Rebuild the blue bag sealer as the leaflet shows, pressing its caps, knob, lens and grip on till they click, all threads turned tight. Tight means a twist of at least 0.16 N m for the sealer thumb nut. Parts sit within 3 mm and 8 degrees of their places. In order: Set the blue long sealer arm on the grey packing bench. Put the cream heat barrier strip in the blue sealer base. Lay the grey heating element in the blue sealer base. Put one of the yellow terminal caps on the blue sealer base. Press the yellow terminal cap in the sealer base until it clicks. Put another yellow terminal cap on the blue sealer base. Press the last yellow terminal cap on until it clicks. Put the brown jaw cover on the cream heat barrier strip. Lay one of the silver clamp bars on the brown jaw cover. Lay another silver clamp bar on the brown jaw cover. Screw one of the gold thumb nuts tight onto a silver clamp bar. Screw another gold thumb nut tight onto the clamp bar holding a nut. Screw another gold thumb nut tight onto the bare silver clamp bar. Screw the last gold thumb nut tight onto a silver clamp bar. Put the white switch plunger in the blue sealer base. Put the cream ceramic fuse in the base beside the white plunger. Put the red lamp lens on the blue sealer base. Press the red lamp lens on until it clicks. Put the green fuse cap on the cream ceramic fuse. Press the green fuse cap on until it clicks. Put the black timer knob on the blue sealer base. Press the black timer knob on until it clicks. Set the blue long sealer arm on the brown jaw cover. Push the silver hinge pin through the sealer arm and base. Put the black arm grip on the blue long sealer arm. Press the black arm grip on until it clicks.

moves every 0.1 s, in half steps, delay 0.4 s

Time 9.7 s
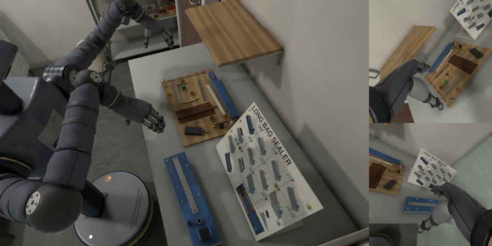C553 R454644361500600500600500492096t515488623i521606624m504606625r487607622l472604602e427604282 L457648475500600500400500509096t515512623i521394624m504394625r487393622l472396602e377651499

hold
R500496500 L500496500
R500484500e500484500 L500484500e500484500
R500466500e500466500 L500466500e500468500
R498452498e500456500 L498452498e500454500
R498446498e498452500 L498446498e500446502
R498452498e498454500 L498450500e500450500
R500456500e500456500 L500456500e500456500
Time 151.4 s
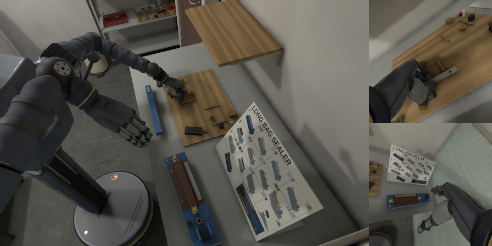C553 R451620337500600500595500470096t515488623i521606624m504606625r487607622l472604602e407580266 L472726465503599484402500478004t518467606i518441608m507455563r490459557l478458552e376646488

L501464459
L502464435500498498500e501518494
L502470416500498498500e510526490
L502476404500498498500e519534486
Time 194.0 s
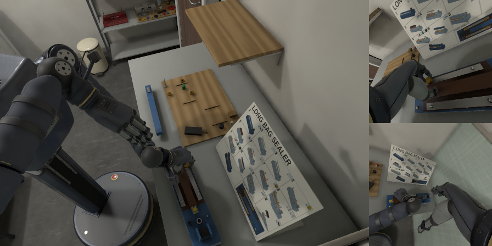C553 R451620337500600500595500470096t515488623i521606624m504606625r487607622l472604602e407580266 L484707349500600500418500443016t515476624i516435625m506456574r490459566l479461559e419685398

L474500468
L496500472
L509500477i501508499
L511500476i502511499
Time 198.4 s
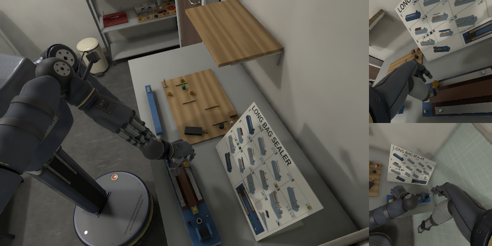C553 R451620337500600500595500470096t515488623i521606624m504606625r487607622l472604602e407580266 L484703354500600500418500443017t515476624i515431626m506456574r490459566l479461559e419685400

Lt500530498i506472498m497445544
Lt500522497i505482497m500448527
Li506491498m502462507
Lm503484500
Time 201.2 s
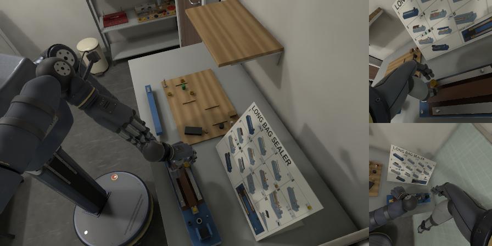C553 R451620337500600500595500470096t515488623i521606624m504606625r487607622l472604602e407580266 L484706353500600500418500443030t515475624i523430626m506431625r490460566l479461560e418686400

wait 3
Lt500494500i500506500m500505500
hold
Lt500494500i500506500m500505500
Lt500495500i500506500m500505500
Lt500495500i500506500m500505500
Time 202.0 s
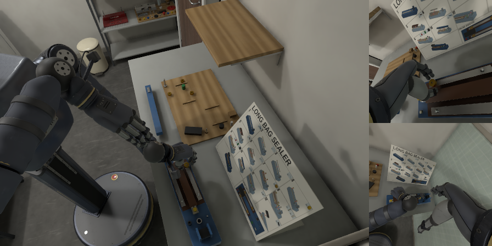C553 R451620337500600500595500470096t515488623i521606624m504606625r487607622l472604602e407580266 L484707353500600499418500443030t515475625i523430626m506431625r490460566l479461560e417686400

L500502502502502500500t500499499i500503499m500501499
Lt501488496i499507497m499505497r500500499l500500499
L498502500500500500500t502476491i498512495m499510495r500500497l500500497
Lt503469487i497516494m499514494l501500497
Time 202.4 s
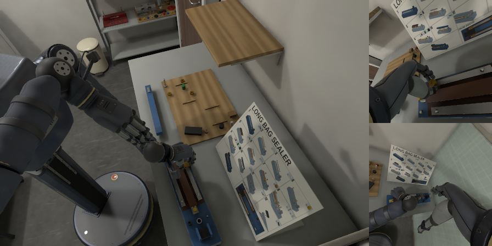C553 R451620337500600500595500470096t515488623i521606624m504606625r487607622l472604602e407580266 L484707353500600499418500443018t515470625i524437626m507437626r490460566l479461560e417686400

L500500500500502500500r500500497
L500498500500516500500i497516494r500500497l501499498
L500498502500530500500t503478492i498513496m500509497l501500498e505502536
L500500502500536500500t503480493i499512496m500508497r500500497l500500498
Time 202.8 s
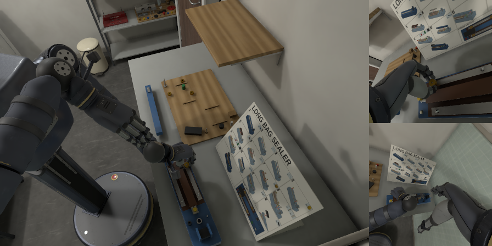C553 R451620337500600500595500470096t515488623i521606624m504606625r487607622l472604602e407580266 L484707353500600500418500443014t515468624i524438625m506439624r490460564l479461558e417687400

L500500502500538500500l500500498
L500500502500538500500t500477491i498514495r500499497l500500498
L500500500500538500500t499476491i497514495m500508496l500499498
L500500500498538500500t498475490i497515495m500509496l500499498
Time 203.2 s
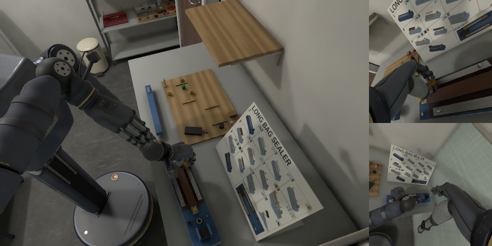C553 R451620337500600500595500470096t515488623i521606624m504606625r487607622l472604602e407580266 L484707353500600500410500456014t516468624i523438626m505440625r490460561l479460555e418687406

L502498500498538500500t497472488i497517493m501510495r499499498
L502498500500538500500i497518493m501510495l500499499
L502498498500536500500t495473488r500499499
L500498498500522500500m500509495r500498499
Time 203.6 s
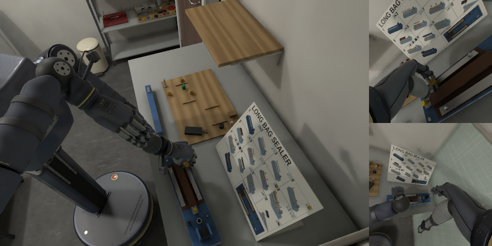C553 R451620337500600500595500470096t515488623i521606624m504606625r487607622l472604602e407580266 L484707354500600501402500482012t520466624i524438626m505441624r490459558l479460553e418687414

L500498498
Lt493473488
hold
hold
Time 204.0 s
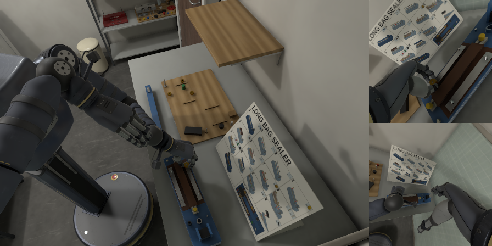C553 R451620337500600500595500470096t515488623i521606624m504606625r487607622l472604602e407580266 L484707354500600501400500508011t521466624i525439626m506442624r490458556l478459551e418686421

Lt496486495i498509497m500505498
Lt501500500i500501500m500501500
Lt500501500i500499500m500498500
Lt500502500i500497500m500497500
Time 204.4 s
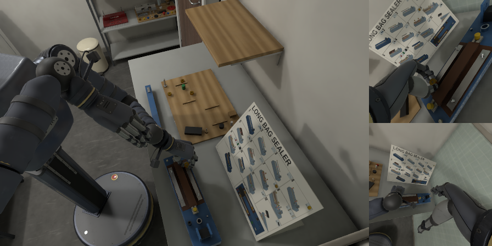C553 R451620337500600500595500470096t515488623i521606624m504606625r487607622l472604602e407580266 L484707354500600501400500509012t521467624i525438626m505441624r490457556l478459551e418686421

Lt499503500i500496500m500496500
Lt498506500i500494500m500493500r500501502l500501502
Lt496506500i499496500m501492501r500504503l500501504
Lt496504500r500501505l500501503
Lt496501500m501498500r500501503l501501505
Lr500499505
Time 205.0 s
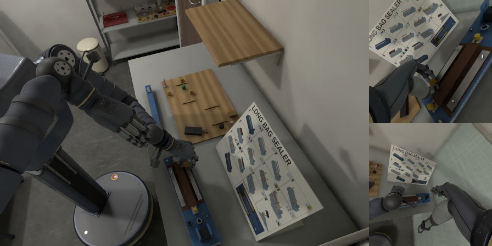C553 R451620337500600500595500470096t515488623i521606624m504606625r487607622l472604602e407580266 L484707354500600500400500509018t521470624i525435626m505438625r490457556l478459551e419686421

L500500500500496500500l501501504
L500500500500486500500t499500500r500499503l500500502
L500500500500476500500r500500502l500500501
L500500498500470500500e500502473
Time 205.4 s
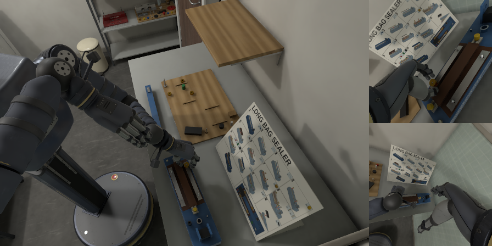C553 R451620337500600500595500470096t515488623i521606624m504606625r487607622l472604602e407580266 L484707354500600500400500509029t516475624i524431626m506431625r490459561l478460556e419686421

L500500498500466500500r500501501
L498500500500464500500r500501501
L498500500500464500500
L500500500500464500500
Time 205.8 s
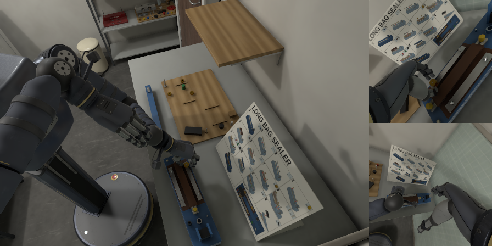C553 R451620337500600500595500470096t515488623i521606624m504606625r487607622l472604602e407580266 L484707354500600500400500497029t515475624i524431626m506431625r490459565l479461559e418687417

L500500498500464500500
L500500498502464500500
L500500500502468500500
L500500500500474500500
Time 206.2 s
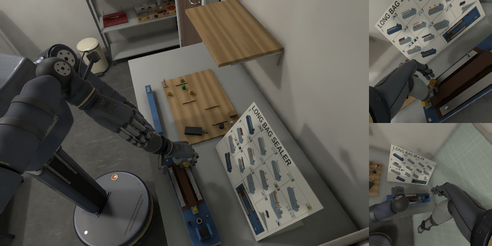C553 R451620337500600500595500470096t515488623i521606624m504606625r487607622l472604602e407580266 L484707354500600500404500471029t515475624i524431626m506431625r490460566l479461559e417687409

L498500500500482500500
hold
hold
L500500500500500500500
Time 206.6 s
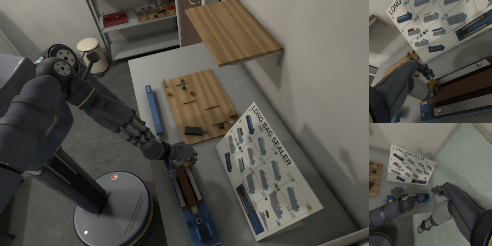C553 R451620337500600500595500470096t515488623i521606624m504606625r487607622l472604602e407580266 L484707353500600500414500448029t515475624i524431626m506431625r490460566l479461559e417687401

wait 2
Lt500496500i500506499m500504500
hold
L500502502t500496500i500506500m500504500
Lt500496500i500504500m500504500
